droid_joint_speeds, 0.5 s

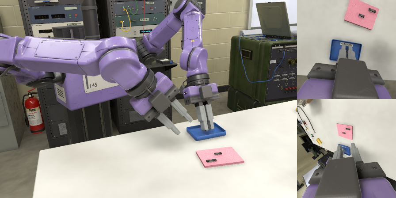R joints 117 31 63 70 -19 -66 62, 651 -89 112, 22 60 -77, -27 -72 -64, 30. L joints 136 18 39 97 -51 -42 47, 597 76 28, 43 -18 -89, -38 -93 0, 8. Torso joints 616. Camera 1033 -464 364, -75 56 -34, 61 79 -5

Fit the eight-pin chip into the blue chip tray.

[0.00, 0.00, 0.00, 0.00, 0.00, 0.00, 0.00, 0.68, -0.01, -0.01, -0.01, 0.00, -0.01, 0.01, 0.00, 0.76, 0.000]
